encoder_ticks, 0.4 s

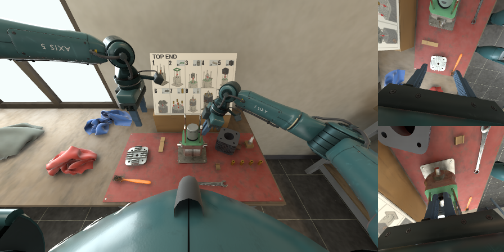R joints 66 31 -69 91 -98 81 -36, 488 -67 169, -1 35 -94, -100 -2 0, 13. L joints 123 36 -123 102 -67 74 -36, 457 174 285, 0 1 -100, -100 1 0, 66. Torso joints 447. Base. Head 0 46. Camera 110 0 590, 70 0 -72, 0 -100 0
2799,2402,1259,3087,929,2974,1639,13,3447,2461,648,3210,1291,2892,1643,66,447,0,0,2048,2047,2570

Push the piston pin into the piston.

2802,2387,1256,3082,925,2973,1649,0,3447,2461,648,3210,1291,2892,1644,66,447,0,0,2048,2047,2570
